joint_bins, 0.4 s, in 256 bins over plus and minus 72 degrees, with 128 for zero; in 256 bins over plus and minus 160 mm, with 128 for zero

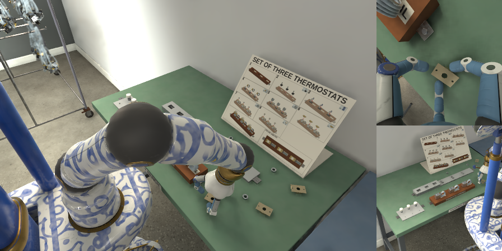R joints -113 -42 -128 119 -26 50 61, 385 -100 854, -15 27 -95, 48 -82 -31, 42, tips 0 -29 132, 25 15 132, -25 14 132. Torso joints 513. Base. Camera 124 -490 1559, 34 68 -65, 89 -46 -2

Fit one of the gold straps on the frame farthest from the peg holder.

128 128 128 128 128 128 128 54 128 133 127 123 126 128 133 125 128 128 128 128 128
